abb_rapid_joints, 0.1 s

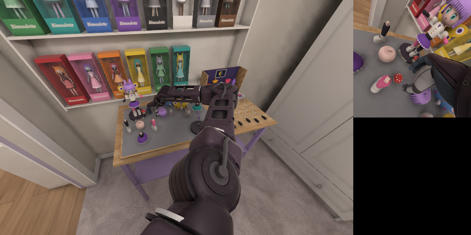R joints 112 98 -125 96 -106 41 -161, 409 -517 873, 0 0 -100, 97 -23 0, 40, tips 13 13 105, 20 66 105, 5 66 105, -8 34 56, -18 33 50. Torso joints 617. Base. Head -68 43. Camera 81 -80 1349, 28 -67 -69, -93 -38 0
MoveAbsJ [112.0,97.8,-125.1,95.6,-106.2,41.3,-161.1], vmax, fine, tool0;
g_MoveTo 40.1;
Set_thumb [12.9,13.0,104.9];
Set_index [19.7,65.6,105.1];
Set_middle [5.2,65.8,105.4];
Set_ring [-8.4,33.9,55.7];
Set_little [-17.5,33.1,49.7];
Set_torso [617.0];
Set_base [0.0,0.0,0.0];
Set_head [-67.8,43.3];

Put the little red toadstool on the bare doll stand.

MoveAbsJ [110.8,96.6,-126.5,96.4,-107.8,39.3,-157.6], vmax, fine, tool0;
Set_thumb [13.1,12.8,104.9];
Set_index [19.8,65.3,105.1];
Set_middle [5.2,65.9,105.4];
Set_ring [-8.5,33.7,55.0];
Set_little [-18.1,33.3,49.8];
Set_base [0.0,0.1,0.0];
